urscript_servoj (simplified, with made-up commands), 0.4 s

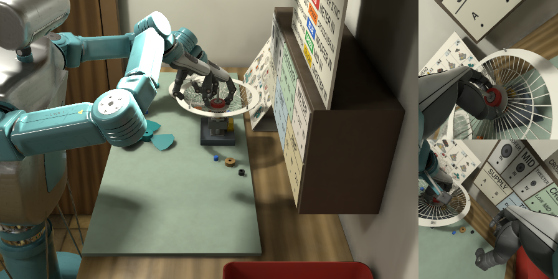R joints 116 12 -73 93 67 -99 72, 548 6 1057, 0 -1 -100, 100 8 0, 40, tips 15 9 115, 15 84 117, 6 44 74. L joints 89 39 -62 103 47 -97 65, 611 210 937, 0 0 -100, -97 -25 0, 50, tips 15 -14 124, 24 -79 125, 6 -79 125. Torso joints 190. Base. Camera 572 -1144 1671, 1 84 -54, 100 -1 1
right: servoj([2.0239, 0.2086, -1.2778, 1.6302, 1.1647, -1.7349, 1.2524])
right: rq_move(149)
right: set_thumb([0.015, 0.009, 0.115])
right: set_index([0.015, 0.084, 0.117])
right: set_middle([0.006, 0.044, 0.074])
left: servoj([1.5596, 0.6804, -1.0809, 1.7937, 0.8269, -1.6983, 1.1374])
left: rq_move(123)
left: set_thumb([0.015, -0.014, 0.124])
left: set_index([0.024, -0.079, 0.125])
left: set_middle([0.006, -0.079, 0.125])
set_torso([0.190])
set_base([0.000, 0.000, 0.0000])

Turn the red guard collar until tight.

right: rq_move(151)
left: servoj([1.5614, 0.6846, -1.0784, 1.7910, 0.8333, -1.6912, 1.1205])
left: rq_move(146)
left: set_thumb([0.015, -0.019, 0.124])
left: set_index([0.024, -0.074, 0.125])
left: set_middle([0.006, -0.074, 0.125])
set_base([0.000, 0.000, -0.0003])
